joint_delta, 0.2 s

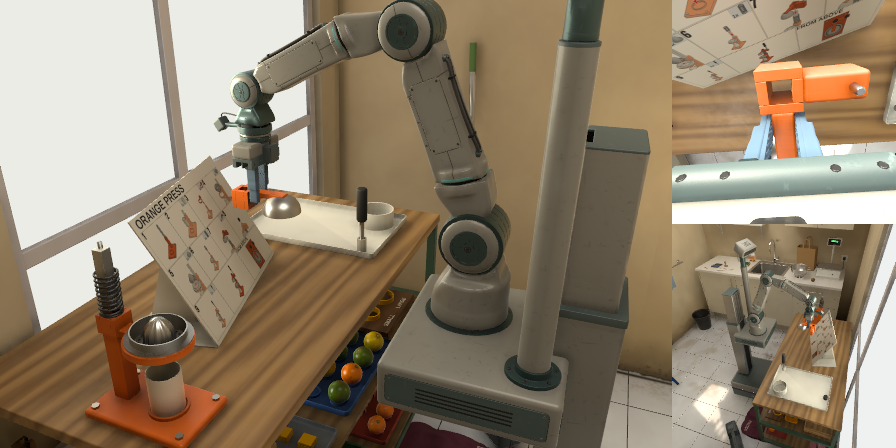R joints 0 15 -3 102 2 63 -3, 523 -18 250, 0 1 -100, -2 -100 -1, 22. Torso joints 490. Base. Camera -108 1010 702, 37 -84 -40, -92 -40 -1

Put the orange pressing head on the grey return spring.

R453490520476495533568487 B500500500
